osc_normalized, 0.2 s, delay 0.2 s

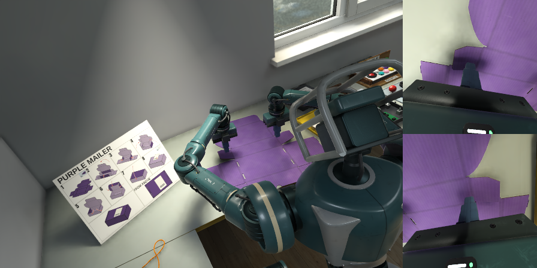R 562 -52 852, 1 0 -100, 2 -100 0, 0. L 565 192 851, 1 -1 -100, 2 -100 1, 0. Base. Camera -367 358 1698, 79 -6 -61, -22 -96 -19

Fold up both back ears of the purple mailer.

[-0.005, -0.230, -0.014, 0.000, 0.000, 0.000, 1.00, -0.006, 0.159, -0.025, 0.000, 0.000, 0.000, 1.00, 0.000, 0.000, 0.000]
